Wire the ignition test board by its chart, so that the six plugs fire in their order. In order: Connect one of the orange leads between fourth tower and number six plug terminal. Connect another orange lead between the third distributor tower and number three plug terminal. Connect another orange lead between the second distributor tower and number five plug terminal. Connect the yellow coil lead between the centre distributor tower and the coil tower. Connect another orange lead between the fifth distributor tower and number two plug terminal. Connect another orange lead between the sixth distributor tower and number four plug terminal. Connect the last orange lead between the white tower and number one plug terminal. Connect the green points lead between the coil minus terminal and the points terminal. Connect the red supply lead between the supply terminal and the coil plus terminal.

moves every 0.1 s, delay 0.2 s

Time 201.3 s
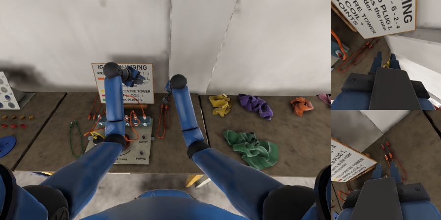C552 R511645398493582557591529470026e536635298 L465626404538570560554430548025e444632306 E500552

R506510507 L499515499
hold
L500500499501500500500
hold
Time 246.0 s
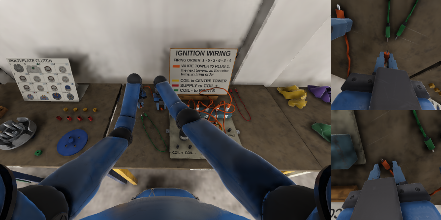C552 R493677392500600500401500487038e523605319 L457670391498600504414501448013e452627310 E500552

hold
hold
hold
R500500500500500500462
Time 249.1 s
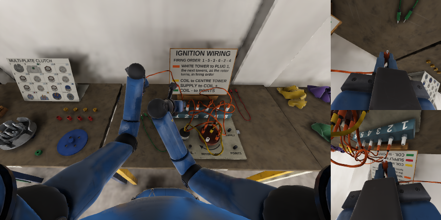C552 R527626354558555560418536545014e532649270 L464631392486588545412510453013e461631305 E500552

R535494453529507494500 L538454494524509510500
R535494452530504495500 L547466492528513509500
R531504456527502496500 L554477491530516508500
R526519464523501496500 L559486489530519507500
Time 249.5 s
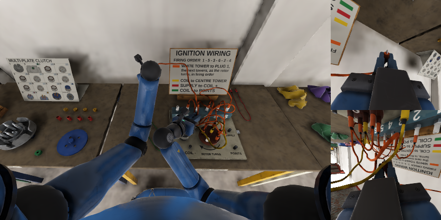C552 R541625335570529565429523566014e546655252 L476612390479569569408509463013e469632301 E500552

R517535476517501497500 L561495488528521506500
R507549490509501499500 L562503487526522505500
R505550502 L554517488522521504500
R510541510 L541536490519521503500
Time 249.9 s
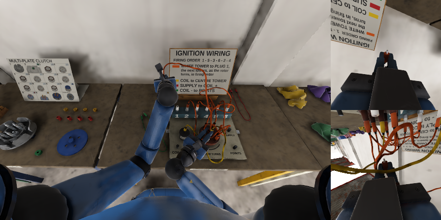C552 R551632320572502570430502572014e569653232 L501604386496531595401508493013e471643283 E500552

R515526514 L525550493514517502500
R517511516 L510558496507510501500
R513502512 L503558499503504501500
R506500506 L500553500
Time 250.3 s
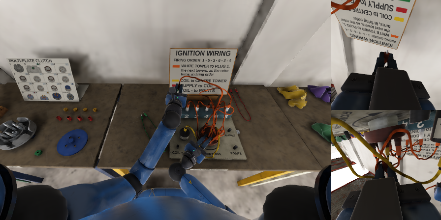C552 R556650323572499569431500572014e571652227 L520617381523503597403501523013e463651267 E500552

L500544500
L500534500499501500500
L501523499
L500510499
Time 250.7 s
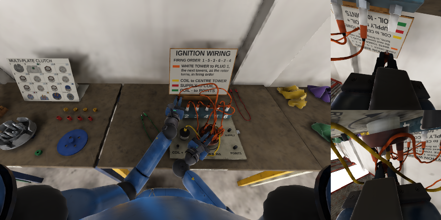C552 R559650326572500569431500572014e570652226 L520640381527501596404499527013e458653261 E500552

hold
hold
hold
hold
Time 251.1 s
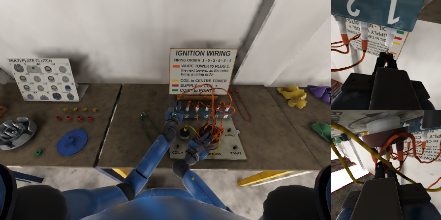C552 R559650327572500569431501572014e570652226 L520646381527501596404500528013e457654260 E500552

L500499501
hold
hold
hold
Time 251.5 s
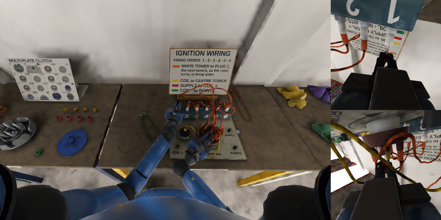C552 R559650327572500569431501572014e570652226 L520646381527501596404500527013e457654260 E500552

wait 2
R501503501501500500500 L501503499501500499500
R502506501501499500500 L501506499
R501506501 L500506499
R500505501 L500505499
R500505500 L500504500
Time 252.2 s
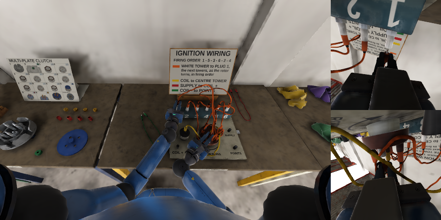C552 R560651327572499569431500572014e570652226 L521647381527500596404500527013e457654260 E500552

R501505500 L500504500
R501505500 L500504500
R501505501 L501505500
R501505501 L501505500
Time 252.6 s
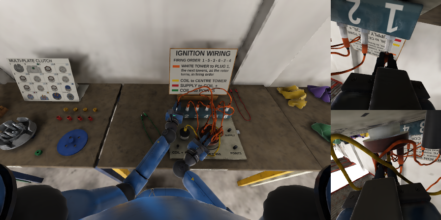C552 R560653327572499570430500572014e570652226 L520649381527500596404500527013e457654260 E500552

R501505501 L501505500
R501505501
hold
hold
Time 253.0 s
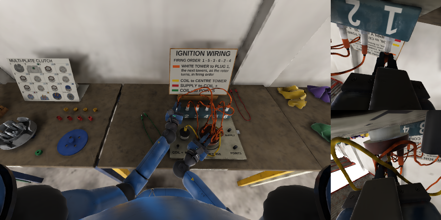C552 R560654327572498570430500572014e570652226 L521650381527499596404500527013e457654260 E500552

R501507502 L501507500
R501509502 L501510500
R501511502499500501500 L501511500
R501511502 L501512500
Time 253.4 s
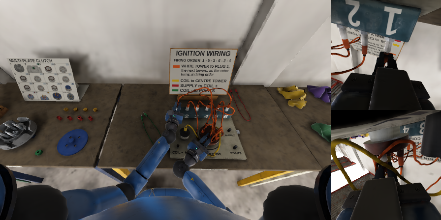C552 R560654327572498570430500572014e570652226 L521650381527499596404500527013e457654261 E500552

R501510502 L501513500
R501512502 L501514501
L501512501
hold
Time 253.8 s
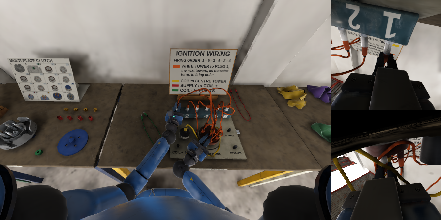C552 R560656328572497569431499572014e570652227 L521651381527498596404500527013e458654261 E500552

hold
R501505502 L501505501
R501500502 L501500501
R501499502 L501499500
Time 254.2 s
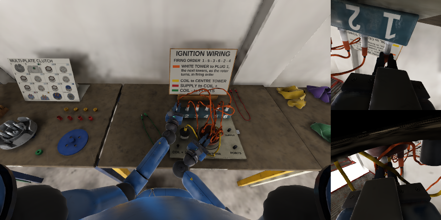C552 R560655328572496569431499572014e570652227 L521651382527498596404500527013e458654261 E500552

R501498501 L501498500
hold
hold
R501499501501500500510 L501500500500500500510
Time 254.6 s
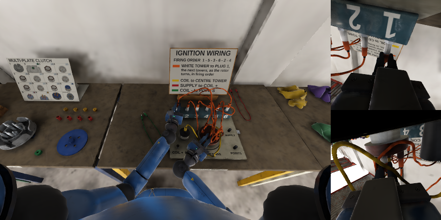C552 R560655327572500570430500572014e570652225 L520651380527501596404500527013e457654259 E500552

R501501501 L501501500
hold
hold
hold
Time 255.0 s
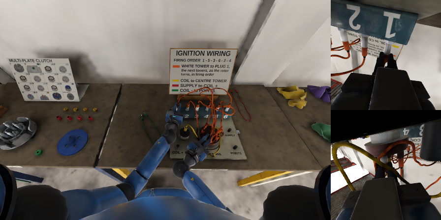C552 R560655327572499569431500572014e570652226 L521651381527500596404500527013e457654260 E500552

hold
hold
hold
hold
